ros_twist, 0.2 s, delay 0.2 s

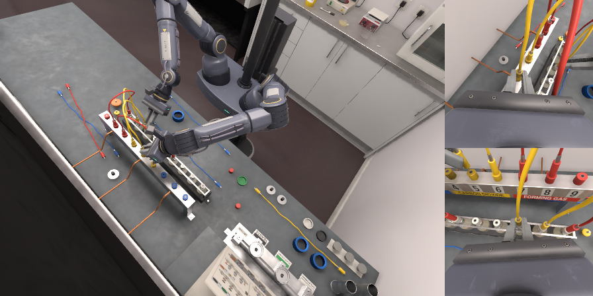R 582 -78 129, 70 12 -70, 17 -98 0, 11. L 685 51 187, 31 -64 -71, -90 -43 0, 11. Base. Camera 904 463 956, -49 -24 -84, -67 72 18

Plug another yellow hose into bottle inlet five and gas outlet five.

right_twist: {linear: {x: -0.005, y: -0.003, z: -0.050}, angular: {x: 0.00, y: 0.12, z: -0.04}}
right_gripper: {position: 0.000}
left_twist: {linear: {x: -0.005, y: 0.002, z: -0.056}, angular: {x: 0.06, y: 0.07, z: 0.00}}
left_gripper: {position: 0.000}
cmd_vel: {linear: {x: 0.000, y: 0.000}, angular: {z: 0.00}}
